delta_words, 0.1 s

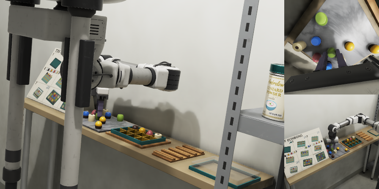R -141 401 1708, 0 100 0, 25 0 -97, 28. Camera 440, 2 17 99, 99 -12 0

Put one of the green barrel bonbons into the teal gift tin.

R right 2 up 23 near 2 tipaway 0 close 4
